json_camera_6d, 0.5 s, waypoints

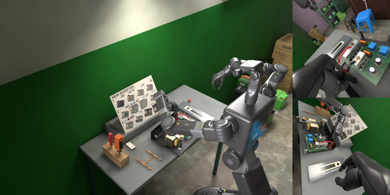R 523 -71 2015, 1 82 57, -100 0 1, 7, tips 15 31 124, 15 62 125, 6 43 74, -10 40 66, -21 39 60. L 195 131 2016, 0 82 57, -89 26 -38, 16, tips 15 -26 124, 15 -69 125, 7 -45 63, -10 -42 57, -21 -42 51. Base. Camera 1375, -1 -82 -57
{"right": {"position": [0.523, -0.071, 2.015], "rotation": [-0.009, 0.573, -0.820, -1.000, 0.002, 0.012], "gripper": 0.007, "thumb": [0.015, 0.031, 0.124], "index": [0.015, 0.062, 0.125], "middle": [0.006, 0.043, 0.074], "ring": [-0.010, 0.040, 0.066], "little": [-0.021, 0.039, 0.060]}, "left": {"position": [0.195, 0.131, 2.016], "rotation": [0.458, 0.503, -0.733, -0.889, 0.262, -0.376], "gripper": 0.016, "thumb": [0.015, -0.026, 0.124], "index": [0.015, -0.069, 0.125], "middle": [0.007, -0.045, 0.063], "ring": [-0.010, -0.042, 0.057], "little": [-0.021, -0.042, 0.051]}, "base": [0.000, 0.000, 0.000]}

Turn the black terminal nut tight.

{"right": {"position": [0.523, -0.070, 2.015], "rotation": [-0.004, 0.571, -0.821, -1.000, 0.005, 0.008], "gripper": 0.007, "thumb": [0.015, 0.031, 0.124], "index": [0.015, 0.063, 0.125], "middle": [0.006, 0.044, 0.074], "ring": [-0.010, 0.041, 0.065], "little": [-0.022, 0.039, 0.059]}, "left": {"position": [0.197, 0.131, 2.016], "rotation": [0.990, 0.073, -0.117, -0.138, 0.563, -0.815], "gripper": 0.017, "thumb": [0.015, -0.025, 0.124], "index": [0.015, -0.068, 0.125], "middle": [0.007, -0.045, 0.071], "ring": [-0.010, -0.040, 0.063], "little": [-0.021, -0.041, 0.054]}, "base": [0.000, 0.000, 0.000]}
